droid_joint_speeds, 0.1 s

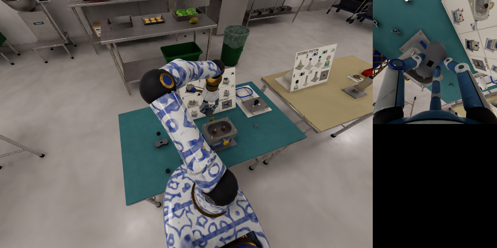R joints -29 49 -76 107 53 69 1, 464 -171 220, 1 1 -100, 40 -91 0, 23, tips 0 -30 148, 9 10 147, -10 10 146. Torso joints 594. Base. Head -20 54. Camera 9 126 808, 55 -20 -81, -34 -94 0

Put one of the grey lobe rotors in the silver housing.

[0.35, 0.02, -0.14, 0.48, 0.15, -0.17, 0.03, 0.95, 0.000, 0.000, 0.000, 0.000, 0.000, 0.000, 0.000, 0.000, 0.000, 0.001, 0.000, 0.000, 0.00, 0.00, 0.00]
